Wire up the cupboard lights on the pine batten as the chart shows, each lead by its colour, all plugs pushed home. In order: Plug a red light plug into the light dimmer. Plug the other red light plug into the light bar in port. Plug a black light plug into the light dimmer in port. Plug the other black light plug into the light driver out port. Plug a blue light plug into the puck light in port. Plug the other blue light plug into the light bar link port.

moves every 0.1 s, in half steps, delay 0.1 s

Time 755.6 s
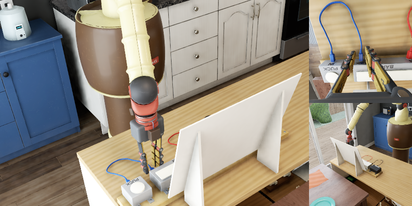C532 R483707482500600500584500554029e470560554

R491452518
R482424531
R474412546
R468410549
R467420552502500499500
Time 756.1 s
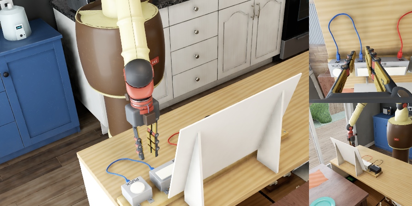C532 R478691489500600499584501554029e467541562

R475438544
R482456531
R491476518
hold
hold
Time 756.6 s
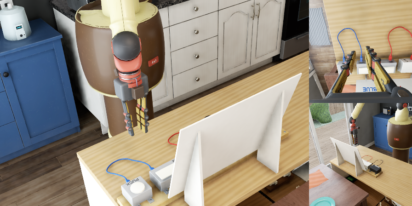C532 R473679497500600499584500554029e464532568

hold
hold
hold
R498494505
R498494505
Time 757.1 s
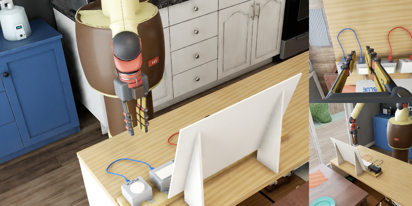C532 R473679497500600500584500554029e464532568

R498494505
hold
hold
hold
hold
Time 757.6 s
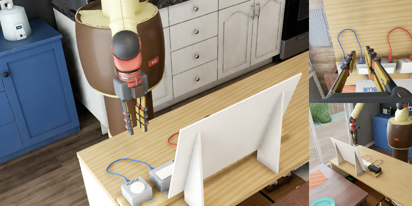C532 R473679497500600500584500554029e464531569

hold
hold
hold
hold
hold
